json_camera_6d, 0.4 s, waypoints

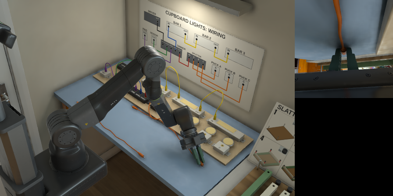R 241 288 1617, 33 94 -11, 89 -27 37, 12. Camera 1233, 1 -79 -61
{"arm": {"position": [0.241, 0.288, 1.617], "rotation": [-0.318, 0.219, 0.922, 0.889, -0.270, 0.371], "gripper": 0.012}}

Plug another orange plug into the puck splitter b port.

{"arm": {"position": [0.259, 0.263, 1.562], "rotation": [-0.319, 0.224, 0.921, 0.888, -0.268, 0.373], "gripper": 0.000}}
